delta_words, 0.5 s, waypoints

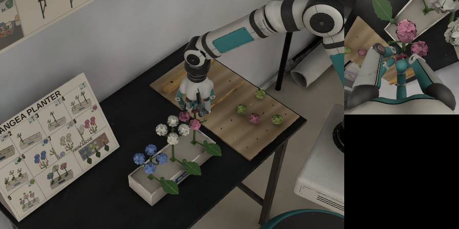R 72 1348 1180, 0 100 0, -65 0 76, 33, tips 0 -24 147, -11 5 124, 17 22 147, 13 -18 98, -24 -8 146. Base. Camera 1545, 0 76 65, 100 0 0

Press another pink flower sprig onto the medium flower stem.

R right 1 down 9 near 1 tipaway 0 close 2t500500500i499501498m499500499r499501503l504502499 B500500500
